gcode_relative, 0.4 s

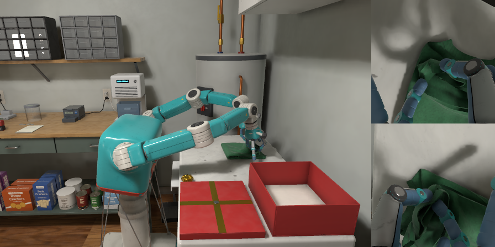R 663 -64 45, 29 6 -96, -89 38 -24, 4, tips 0 -10 119, 91 0 113, 0 7 117, -89 0 115. L 660 72 50, 30 -4 -95, 88 -36 29, 27, tips 0 21 123, 96 0 108, 0 -20 123, -96 0 108. Base. Camera 362 -1201 529, -4 96 -29, 100 4 -2

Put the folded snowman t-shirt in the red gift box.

T1 G91 G1 X4.9 Y-0.1 Z14.4 A0.0 B0.0 C0.0 S11.4
T1 M100 (thumb) 0.0 -2.0 1.1
T1 M100 (index) -3.6 0.0 2.4
T1 M100 (middle) 0.0 4.5 2.1
T1 M100 (ring) -2.2 0.0 -1.5
T2 G91 G1 X4.2 Y0.7 Z14.4 A0.0 B0.0 C0.0 S27.3
